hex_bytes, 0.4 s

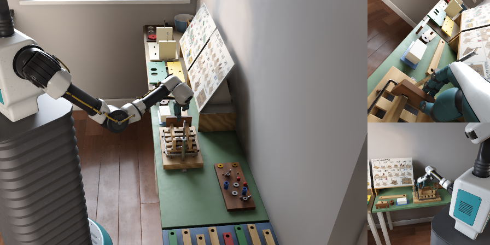R 8 1053 1558, 4 100 3, -11 -2 99, 8, tips 16 35 124, 23 58 125, 6 58 125, -10 43 56, -22 42 51. Base. Camera 1195, 2 57 82, 100 -3 0

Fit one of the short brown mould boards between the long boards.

8007F58767E87E4801FFF80080080080280980D800800800800800800800800800800800800
